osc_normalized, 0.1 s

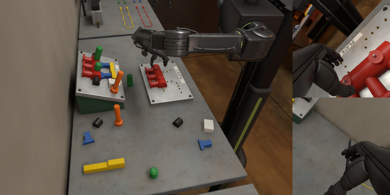R 410 -341 276, 0 0 -100, 100 0 0, 81, tips 13 -10 103, 18 89 104, 3 90 105, -11 90 102, -24 88 86. L 429 -13 89, 2 -8 -100, 98 20 0, 57, tips 13 -5 104, 17 -74 105, 3 -74 105, -10 -74 102, -23 -74 92. Base. Camera 473 950 749, 2 -73 -68, -100 -3 0

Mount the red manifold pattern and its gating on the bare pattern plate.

[0.000, 0.000, 0.000, 0.000, 0.000, 0.000, -1.00, 0.000, 0.000, 0.000, 0.000, 0.000, 0.000, 0.000, 0.000, 0.000, 0.000, 0.000, 0.000, 0.000, 0.000, 0.000, 0.000, 0.000, 0.000, 0.000, 0.000, 0.000, -0.40, 0.000, 0.000, 0.000, 0.000, 0.000, 0.000, 0.000, 0.000, 0.000, 0.000, 0.000, 0.000, 0.000, 0.000, 0.000, -0.007, 0.001, 0.008]
